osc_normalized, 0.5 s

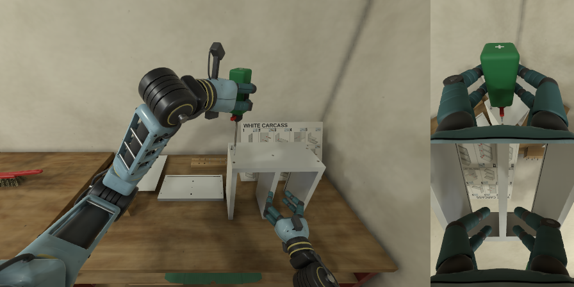R 531 -58 187, 94 35 1, -35 94 -1, 38, tips 19 -27 131, 19 27 131, -19 27 131, -19 -27 131. L 553 100 510, 92 -34 -18, -35 -94 -2, 34, tips 19 22 129, 19 -29 131, -19 -28 131, -19 23 129. Base. Head 18 33. Camera 138 28 629, 79 27 -55, 32 -95 0

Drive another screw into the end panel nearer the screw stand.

[0.000, 0.000, 0.000, 0.000, 0.000, 0.000, 0.32, 0.000, 0.000, 0.000, 0.000, 0.000, 0.000, 0.000, 0.000, 0.000, 0.000, 0.000, 0.000, -0.004, -0.006, -0.168, 0.011, 0.007, 0.010, 0.65, 0.000, 0.000, 0.000, 0.000, 0.000, 0.000, 0.000, 0.000, 0.000, 0.000, 0.000, 0.000, 0.000, 0.000, 0.000, 0.000, 0.000]
